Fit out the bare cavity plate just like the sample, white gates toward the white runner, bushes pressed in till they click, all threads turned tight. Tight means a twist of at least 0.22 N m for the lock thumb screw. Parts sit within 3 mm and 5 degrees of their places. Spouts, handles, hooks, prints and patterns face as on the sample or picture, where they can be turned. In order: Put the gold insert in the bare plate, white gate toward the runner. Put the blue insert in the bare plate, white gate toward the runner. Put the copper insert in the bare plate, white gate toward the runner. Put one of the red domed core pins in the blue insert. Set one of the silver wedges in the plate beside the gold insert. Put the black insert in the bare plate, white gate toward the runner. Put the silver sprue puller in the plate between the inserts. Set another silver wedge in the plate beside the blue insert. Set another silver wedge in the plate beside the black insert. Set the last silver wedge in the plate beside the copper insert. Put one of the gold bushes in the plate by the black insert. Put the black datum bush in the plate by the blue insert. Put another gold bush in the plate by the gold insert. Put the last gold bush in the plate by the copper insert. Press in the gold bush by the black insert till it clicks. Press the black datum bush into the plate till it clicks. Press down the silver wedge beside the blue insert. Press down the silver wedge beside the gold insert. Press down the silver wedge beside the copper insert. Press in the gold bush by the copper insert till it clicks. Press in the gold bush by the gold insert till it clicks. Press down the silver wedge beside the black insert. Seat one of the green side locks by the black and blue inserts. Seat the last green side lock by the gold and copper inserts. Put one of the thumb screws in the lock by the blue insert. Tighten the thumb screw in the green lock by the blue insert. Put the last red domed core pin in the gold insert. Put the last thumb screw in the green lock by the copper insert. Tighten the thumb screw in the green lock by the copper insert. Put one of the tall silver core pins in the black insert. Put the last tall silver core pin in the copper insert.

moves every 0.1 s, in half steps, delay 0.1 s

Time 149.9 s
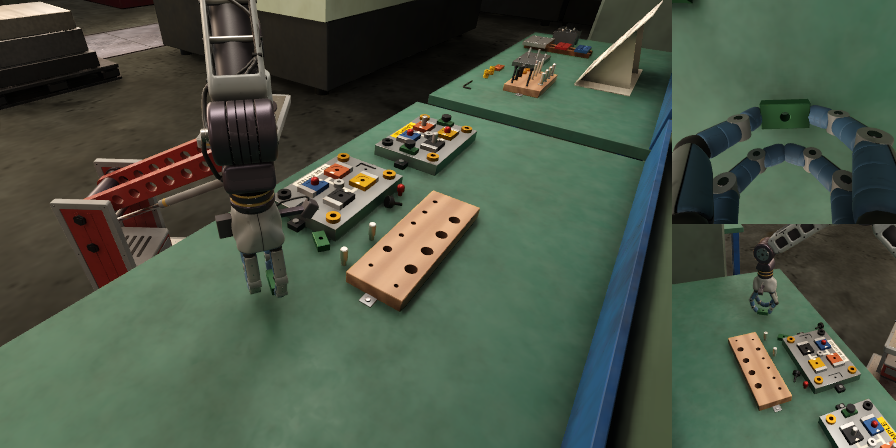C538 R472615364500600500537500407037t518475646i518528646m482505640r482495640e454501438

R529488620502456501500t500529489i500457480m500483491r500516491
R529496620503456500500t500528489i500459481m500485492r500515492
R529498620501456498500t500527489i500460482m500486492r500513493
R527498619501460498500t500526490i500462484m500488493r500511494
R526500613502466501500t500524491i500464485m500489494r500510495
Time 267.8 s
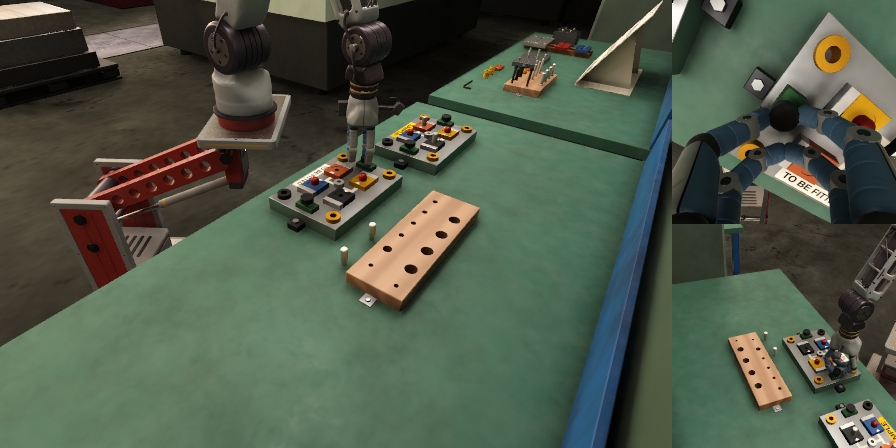C538 R514614459500600500501500400020t518483646i518519646m482505641r482496641e473472491

R503498500498516499500
R503498500500516500500
R502498501500518500500
R502498501500518500500
R502498501500518500500
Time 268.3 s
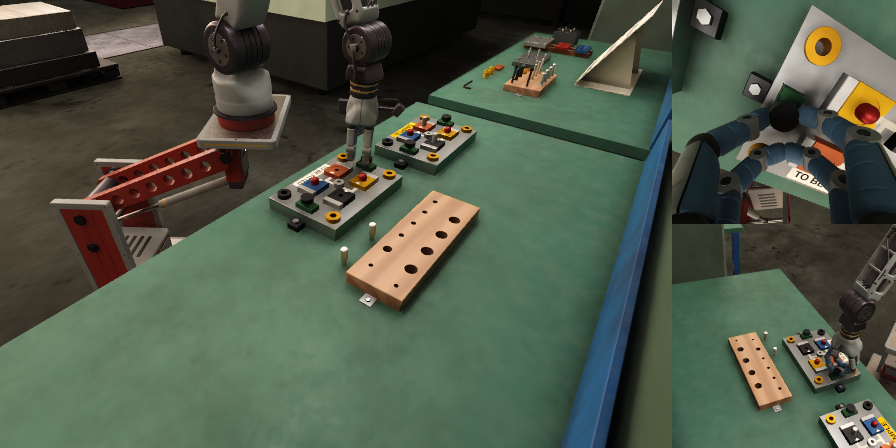C538 R514614460500600500485500401020t518483646i518519646m482505641r482496641e474472491

R503498500500518500500
R503498500498518499500
R502498501498518499500
R502498501501518498500
R501498498501516498500
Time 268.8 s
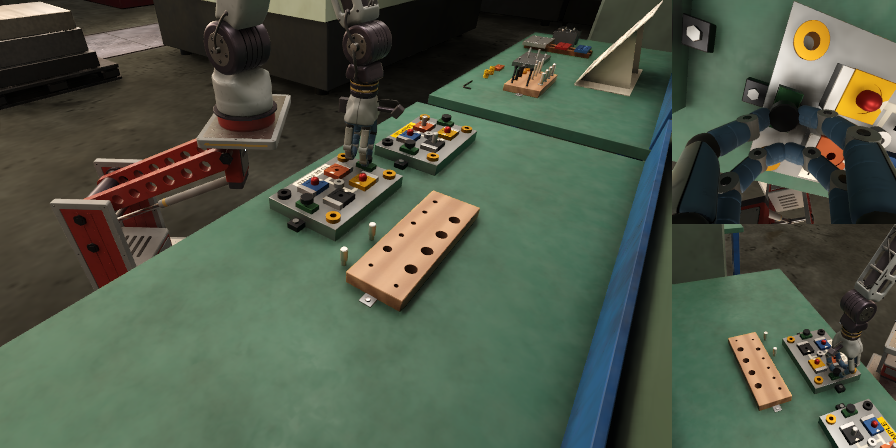C538 R514614461500600500469500405020t517483646i518519646m482505641r482496641e474472491

R501498498500516500500
R500500500500498500500
hold
hold
hold
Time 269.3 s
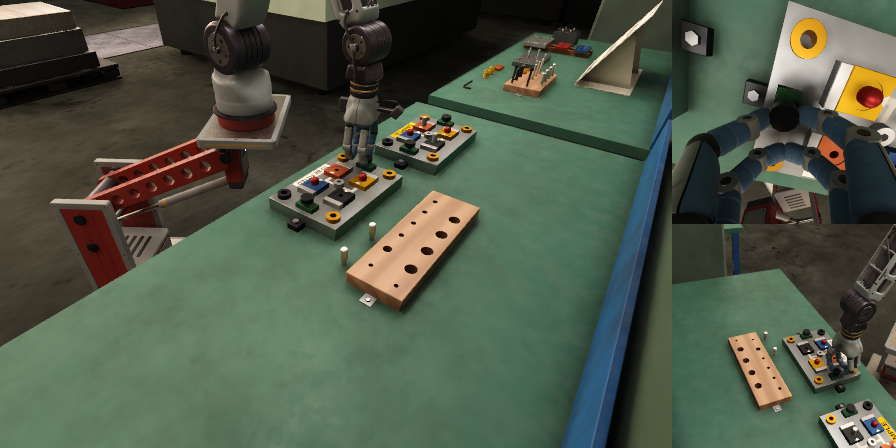C538 R514614461500600501466500406020t517483646i518519646m482505641r482496641e474472491

hold
R502498501500518500500
R503498502500534500500
R503498500500526500500
Rt502533481i499456472
Ri499456472
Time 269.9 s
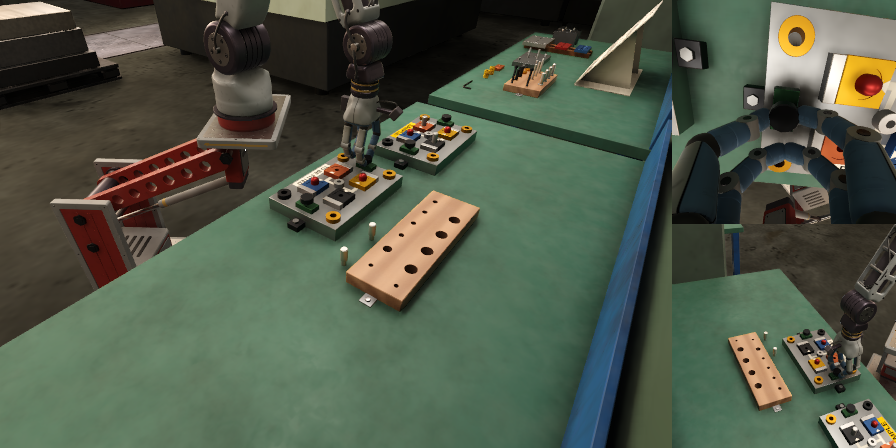C538 R515614461500600501452500412020t517483646i518518646m482505641r482496641e474472492

R501498498498502499500i498456472
Ri498456472
Ri498456472
R500498497500504500500i498456472
R501498498500510500500i498456472
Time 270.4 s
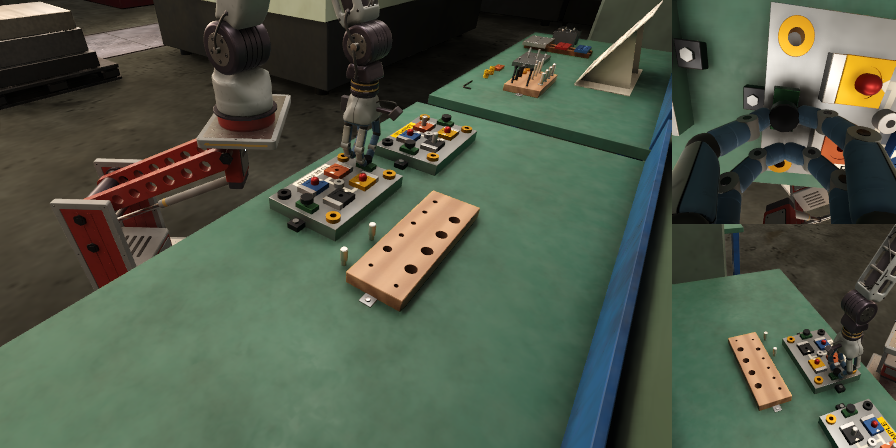C538 R515614461500600500452500412020t517483646i518519646m482505641r482496641e474472492

R503498500500516500500i498456472
R501498498i498456472
R501498498500506500500i498456472
Ri498456472
Ri498456472
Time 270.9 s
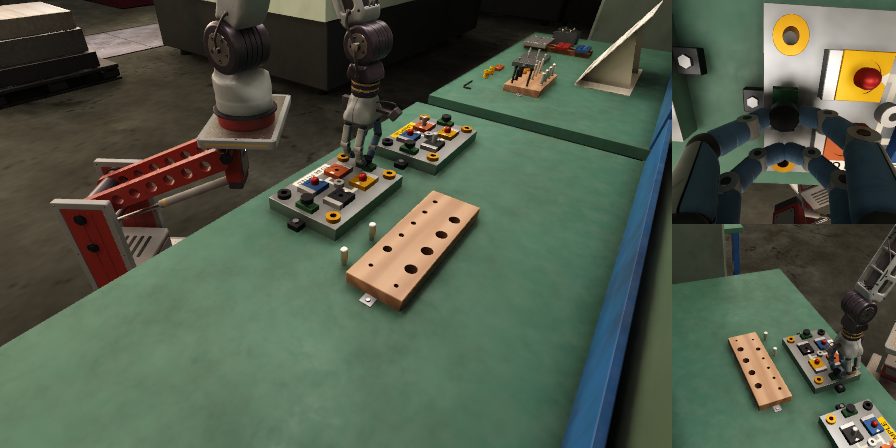C538 R515614462500600501446500416020t517483646i518519646m482505641r482496641e474472492

Ri498456472
Ri498456472
R500500500500500500500i498456472
Ri498456472
Ri498456472
Ri497456472
Rt501529485i498461478m500475484r500525484
R501498498500504500500t501513495i499482493m500489494r500511494
R500498497498506499500t500499500i500499500m500501500r500499500
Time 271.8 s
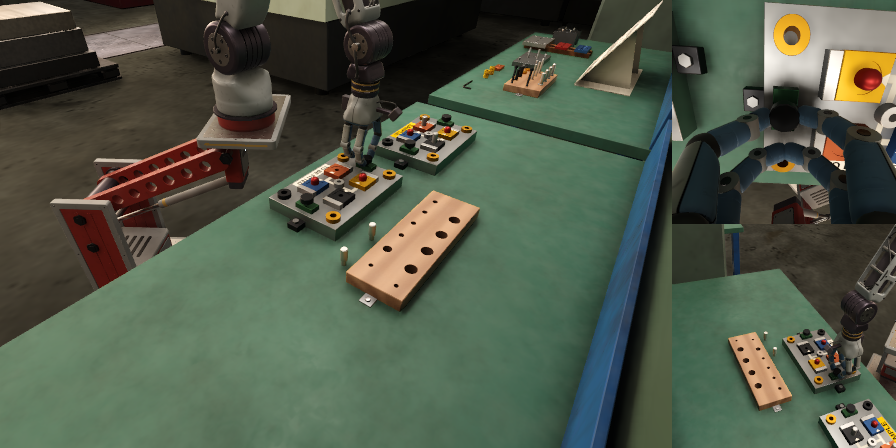C538 R515614462499600501447500415020t517483646i518519646m482505642r482495642e474472492

Ri500501500m500501500r500499500
Rm500501500r500498500
R501494498t500501500i500501500m500501500
R501488498t500500499i500502500m500502500r500498500
R499472494500500500500t501496499i500505500m500508501r500492501
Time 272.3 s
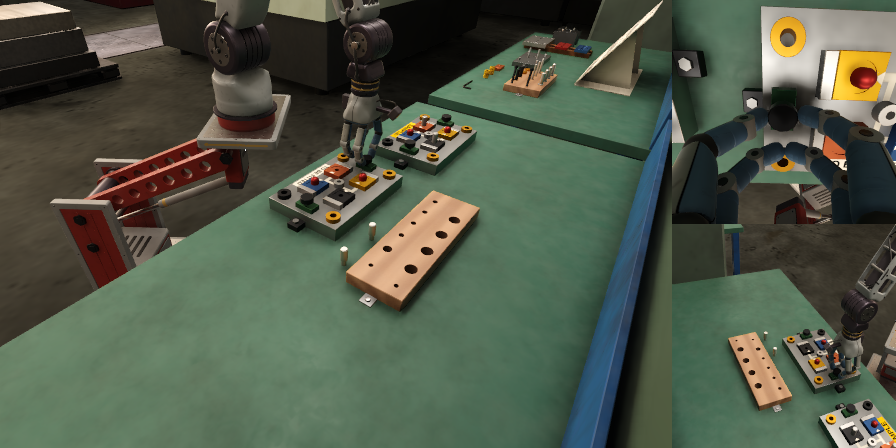C538 R515613461500600500445500417026t517479647i518521647m482508642r482492642e473472492

R499456484t501491499i500509500m500516503r500484503
R501454448t501489500i500510500m500519504r500481504
R501464407500502500500t501494500i500506500r500485503
R501478380502506501500i500502500m500508501
R500490371500506500500t500501500m500504501r500496501
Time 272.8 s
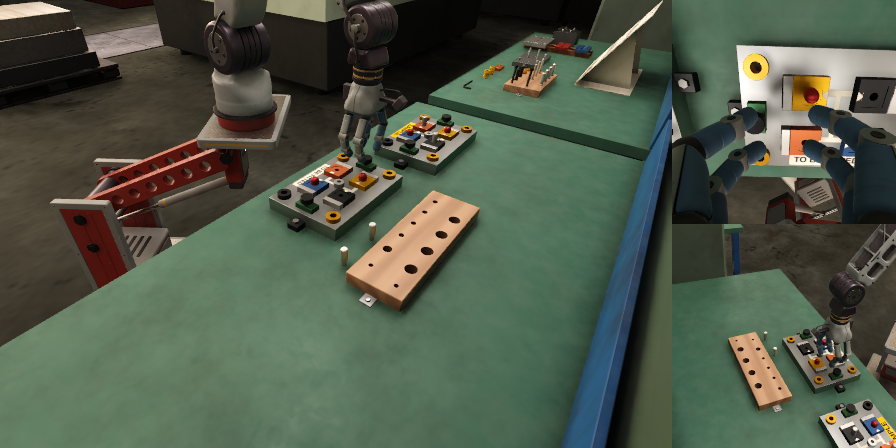C538 R515603447500600500444500417046t518469646i518531647m482527646r482473646e468470491

R501500370500506500500m500502500
R499502368500506500500
R500512371497506500500m500501500r500499500
R500522378497504500500
R501534414
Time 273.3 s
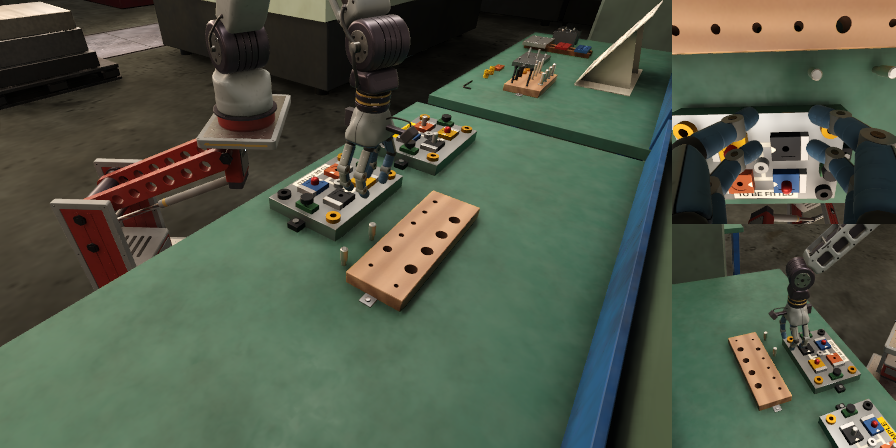C538 R515605409500600501439500421045t518470646i518531647m482530646r482470647e473482468

R500544456
R502532484
R501514496
hold
hold
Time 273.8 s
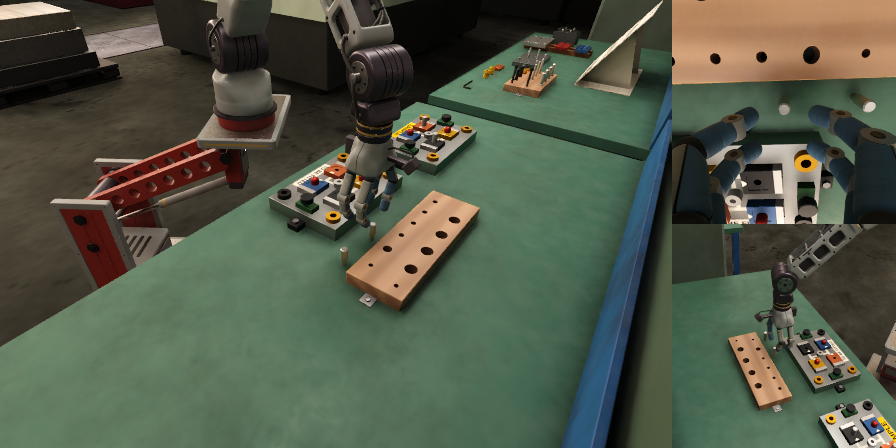C538 R515611403500600500439500421045t518470646i518531647m482530647r482470647e475487462

R499524502t500501500i500499500m500499500r500501500
R498544503t500504500i500495500m500496500r500505500
R498542503t500508500i500492500m500492500r500508500
R499524502t500510500i500489500m500490500r500511500
R500512500t500511500i500489500m500489500r500511500
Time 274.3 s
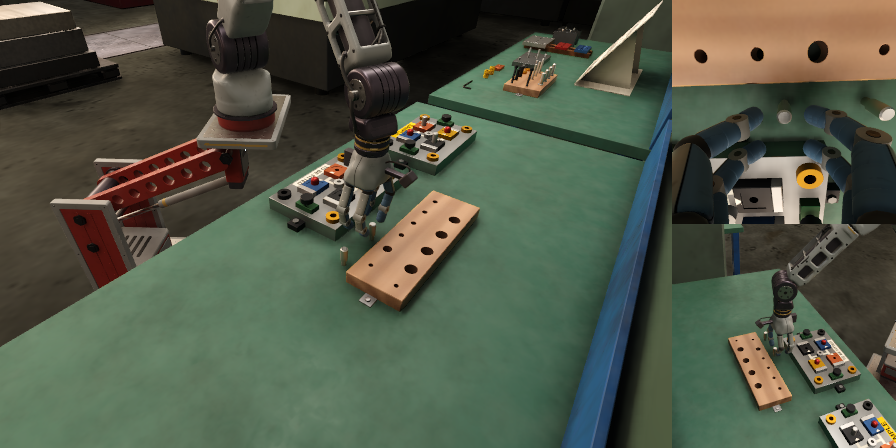C538 R514618403500600500439500421034t518476646i518525647m482525647r482475647e477489459

Rt500511500i500488500m500488500r500512500
Rt500503499i500494498m500494498r500506498
Rt500516493i500475489m500476489r500525489
Rt500502500i500498500m500498500r500502500
Rt500497501i500503501m500501503r500498502
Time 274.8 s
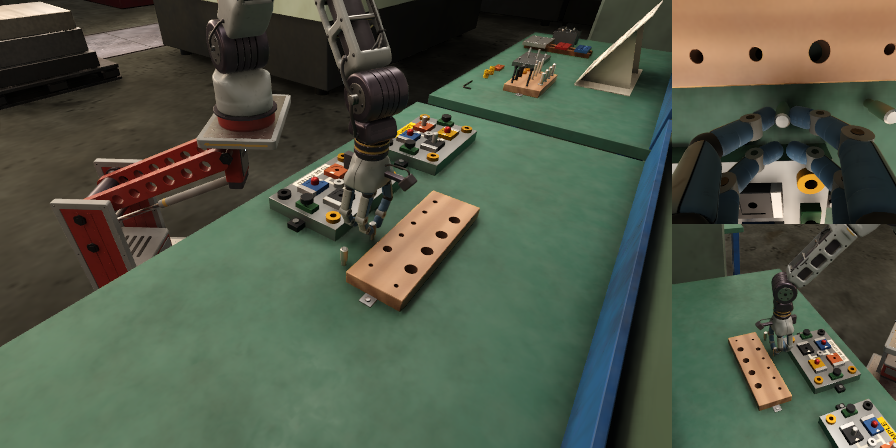C538 R514619403500600500439500421009t518487645i518511645m482506642r482494643e477490459

Rt500511495i500482492m500489495r500512495
Rt500526485i500462476m500468478r500533478
Rt500533478i500455465m500461467r500540467
Rt500532479i500458467m500464471r500536470
R498500499t500532480i500458468m500464472r500537471
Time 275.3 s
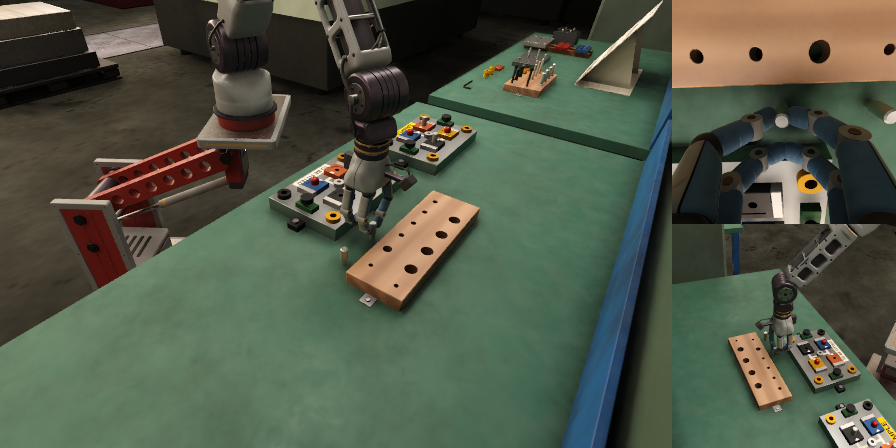C538 R514619403500600500439500421007t518488645i518510645m482505642r482496643e477490459

Rt500533479i500455465m500462470r500538469
Rt500534478i500454463m500461468r500539467
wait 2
R499476502
R495452511
R479438539
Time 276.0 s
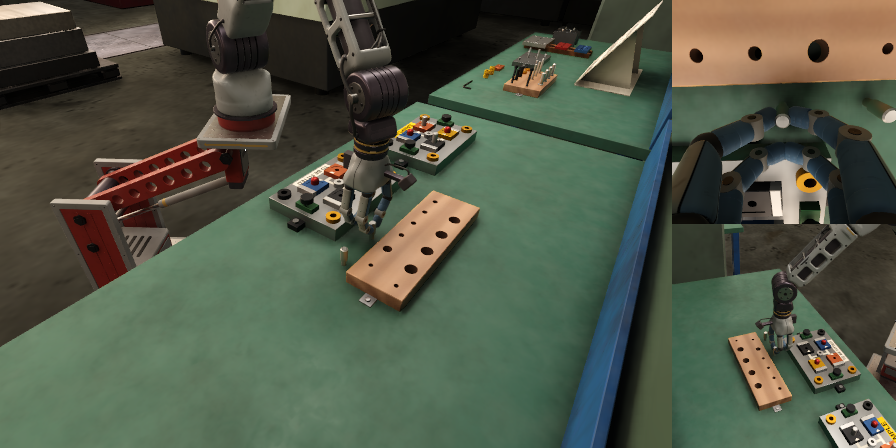C538 R514618403500600500439500421006t518488645i518510645m482505642r482496643e476489460

R462440569
R448460588
R446488594t500533479i500455464m500462469r500538468
R457504575
R472510549
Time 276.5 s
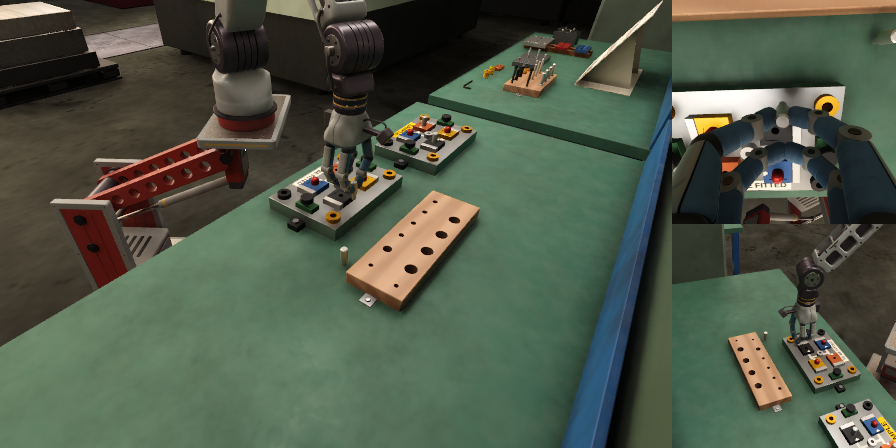C538 R504606421500600500439500421007t518488645i518510645m482505642r482496643e467475475

R487508521
R495502506
hold
hold
hold
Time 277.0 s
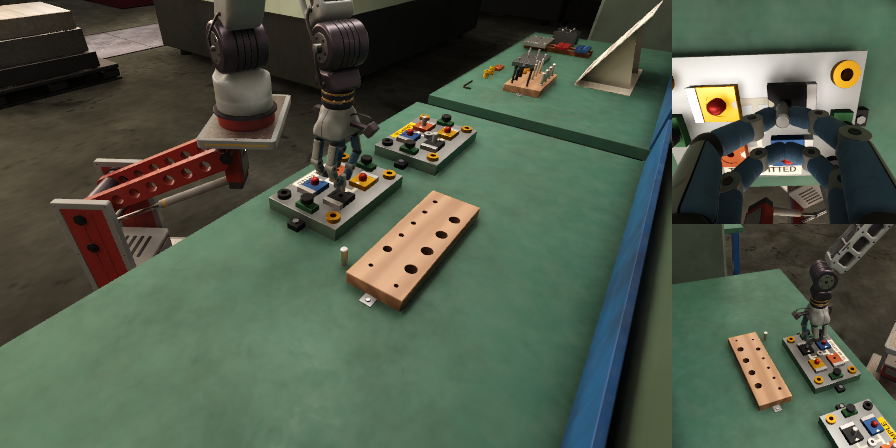C538 R500607427500600500439500421007t518488645i518510645m482505642r482496643e465473479

R498504496
R495506494502498501500
R496506495
hold
R500502500
R498506499
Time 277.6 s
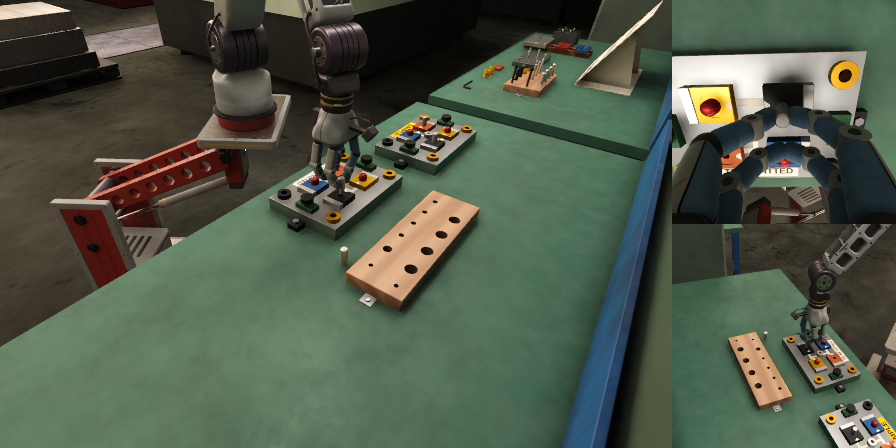C538 R499608427499600501440500420007t518488645i518510645m482505642r482496643e465474477

R500510500
R500510500
R500510500
R500512500
R500512500
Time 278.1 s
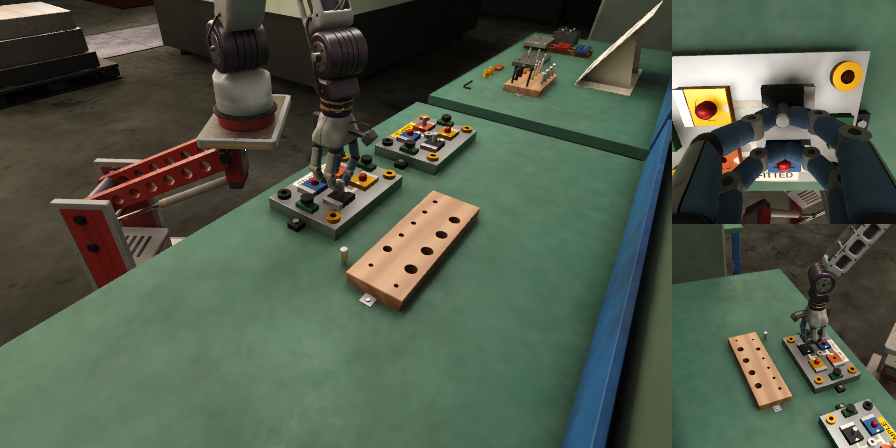C538 R499611426499600501440500420007t518488645i518510645m482505642r482496643e466475476

R500510500
hold
hold
Rt500526486i500463475m500469479r500531478
R500500500500502500500t500509496i500485494m500488494r500512494
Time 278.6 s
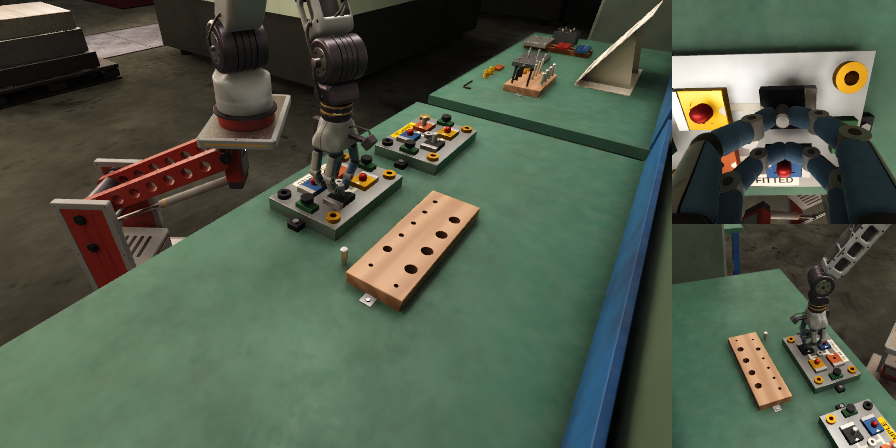C538 R499613426499600501440500420007t518488645i518510645m482505642r482496643e467476475

Rt500499500i500499500m500499500r500501500
R500500500i500501500m500500499r500499500
R500496500t500500499m500500499
R500486500500498500500i500500499m500500499r500500499
R501466496t500498500i500502500m500502500r500498500
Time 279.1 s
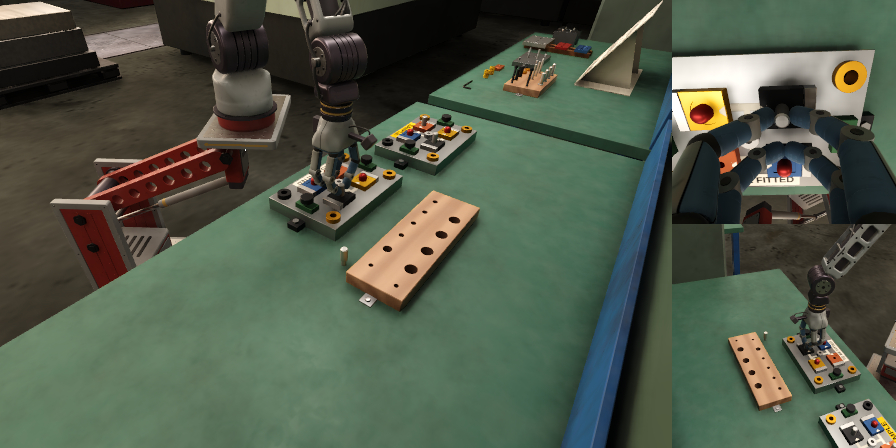C538 R499612427499600501439500421012t518485645i518513646m482507643r482494644e466476475

R501452486t500493500i500508500m500509501r500491501
R501460444t500487501i500514500m500515502r500484502
R503476401t500486502i500514501m500518503r500481503
R504492376i500511501m500515502r500485502
R504498372498500499500t500496501r500490501
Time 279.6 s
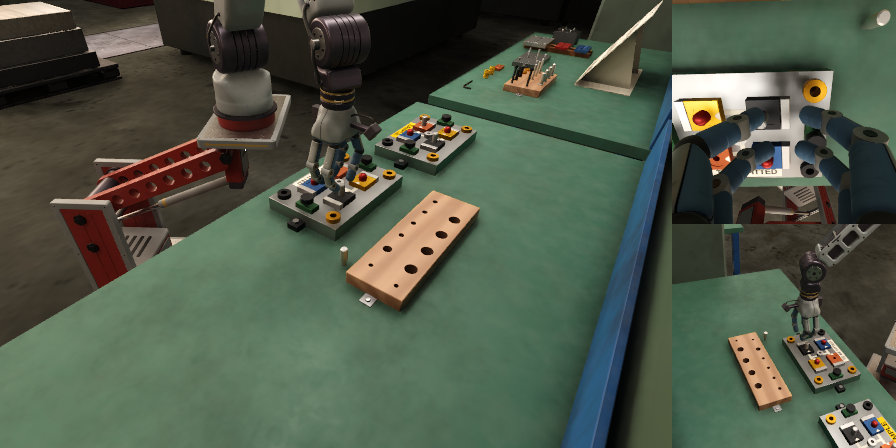C538 R500603415499600501440500420036t518473646i518524646m482521645r482480645e464476473

R505510375498502499500t501500500
R503520388498502499500
R501538427t500501500
R500544466
R501530491
